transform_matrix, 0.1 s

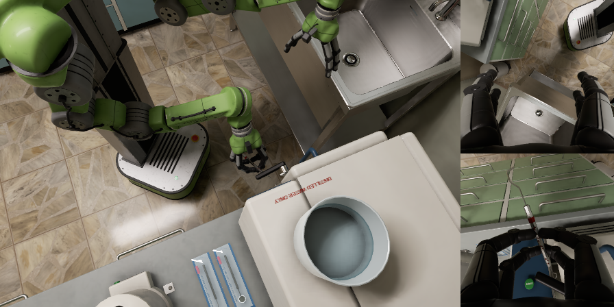R 528 -127 108, 41 -36 -84, 75 65 9, 2, tips 18 -9 128, 18 9 129, -18 12 144, -18 1 137. L 573 202 286, 6 -19 -98, -94 32 -12, 126, tips 18 74 147, 18 -74 147, -18 -74 147, -18 74 147. Camera 553 -421 1093, -10 30 -95, 93 38 2
right matrix: -0.514 0.754 0.409 0.528 0.670 0.651 -0.357 -0.127 -0.535 0.090 -0.840 0.108; gripper: 0.002; thumb: 0.018 -0.009 0.128; index: 0.018 0.009 0.129; middle: -0.018 0.012 0.144; ring: -0.018 0.001 0.137
left matrix: -0.338 -0.939 0.057 0.573 -0.928 0.323 -0.189 0.202 0.159 -0.117 -0.980 0.286; gripper: 0.126; thumb: 0.018 0.074 0.147; index: 0.018 -0.074 0.147; middle: -0.018 -0.074 0.147; ring: -0.018 0.074 0.147

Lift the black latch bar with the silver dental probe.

right matrix: -0.493 0.778 0.389 0.523 0.672 0.625 -0.397 -0.133 -0.552 0.065 -0.831 0.122; gripper: 0.000; thumb: 0.018 0.007 0.117; index: 0.018 -0.016 0.109; middle: -0.018 -0.008 0.133; ring: -0.018 0.015 0.126
left matrix: -0.338 -0.939 0.058 0.573 -0.928 0.323 -0.188 0.202 0.158 -0.117 -0.980 0.286
